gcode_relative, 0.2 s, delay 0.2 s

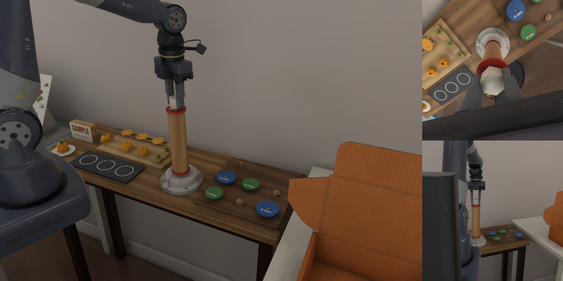R 460 -62 279, 1 0 -100, 2 -100 0, 31. Camera -52 -792 648, 58 65 -49, 74 -67 -2

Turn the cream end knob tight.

G91 G1 X0.7 Y0.0 Z-0.1 A0.0 B0.4 C-22.8 S0.8
